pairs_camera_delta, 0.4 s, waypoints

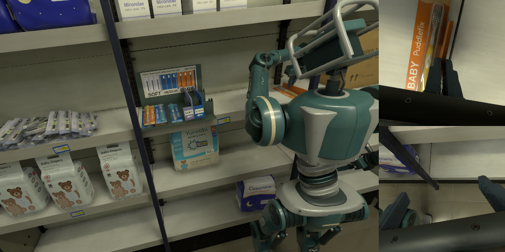R 871 219 1103, -19 40 90, 91 -27 31, 110. L 586 -239 1155, 3 68 73, 98 -17 12, 5. Base. Camera 1595, -9 -87 -48

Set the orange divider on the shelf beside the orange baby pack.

L: position x=+0 y=+4 z=+3 rotation rx=+0.0 ry=+0.0 rz=+0.0 grip=-5 | base forward=+0 left=+0 turn_left=+0.0
